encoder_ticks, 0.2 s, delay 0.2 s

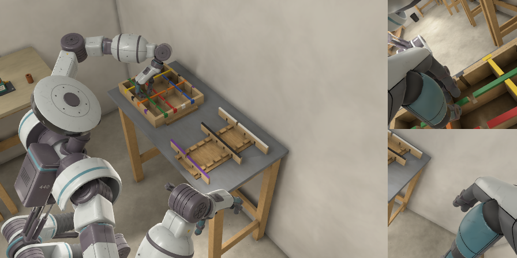R joints -33 68 118 123 102 -98 13, 377 -582 297, 0 0 -100, 100 0 0, 119, tips 21 -14 152, 30 130 154, 6 130 155. L joints 144 54 -107 97 126 -114 -133, 634 332 79, -2 1 -100, 100 1 -2, 13, tips 22 -41 152, 33 -74 154, 10 -74 154. Torso joints 275. Base. Camera -40 -1067 1366, 40 57 -72, 81 -59 -2
1671,2823,3395,3442,3211,938,2196,119,21,-14,152,30,130,154,6,130,155,3684,2657,829,3152,3484,754,531,13,22,-41,152,33,-74,154,10,-74,154,275,0,0,2048

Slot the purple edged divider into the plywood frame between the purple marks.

1671,2822,3394,3443,3210,939,2196,119,21,-14,152,30,130,154,6,130,155,3721,2650,832,3163,3607,869,788,15,22,-40,153,33,-75,154,9,-76,154,276,0,0,2048
